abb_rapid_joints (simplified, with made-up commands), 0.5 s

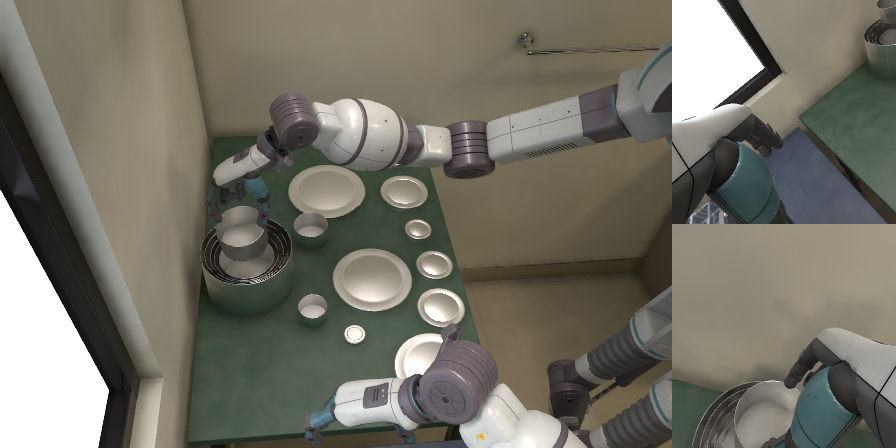R joints 64 18 -29 83 28 -81 30, 887 -117 223, 1 17 -99, 100 -1 1, 49, tips 22 11 154, 22 104 155, 8 55 79. L joints 31 52 -12 127 40 -86 35, 599 325 213, 1 -1 -100, -100 1 -1, 119, tips 21 14 152, 30 -130 154, 5 -130 155. Torso joints 525. Base. Camera 607 755 1141, 6 -69 -72, -100 -9 0
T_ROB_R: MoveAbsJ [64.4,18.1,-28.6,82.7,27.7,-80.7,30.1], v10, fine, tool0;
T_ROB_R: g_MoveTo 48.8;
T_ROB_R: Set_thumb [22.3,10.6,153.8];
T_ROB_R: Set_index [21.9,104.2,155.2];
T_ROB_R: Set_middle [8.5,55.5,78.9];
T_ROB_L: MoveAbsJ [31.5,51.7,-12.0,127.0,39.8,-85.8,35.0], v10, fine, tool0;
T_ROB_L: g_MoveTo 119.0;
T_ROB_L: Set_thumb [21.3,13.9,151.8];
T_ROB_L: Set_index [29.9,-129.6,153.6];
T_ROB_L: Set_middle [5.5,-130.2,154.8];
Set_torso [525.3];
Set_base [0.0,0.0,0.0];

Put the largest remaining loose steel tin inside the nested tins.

T_ROB_R: MoveAbsJ [61.1,18.6,-30.1,80.4,26.7,-75.0,29.7], v150, fine, tool0;
T_ROB_R: g_MoveTo 33.6;
T_ROB_R: Set_thumb [22.3,31.9,151.8];
T_ROB_R: Set_index [23.9,83.0,153.1];
T_ROB_R: Set_middle [8.4,55.5,79.3];
T_ROB_L: MoveAbsJ [31.4,51.7,-12.0,127.0,39.8,-85.8,35.0], v10, fine, tool0;
T_ROB_L: Set_thumb [21.3,13.5,151.9];
T_ROB_L: Set_index [30.0,-129.6,153.6];
T_ROB_L: Set_middle [5.2,-129.9,154.9];
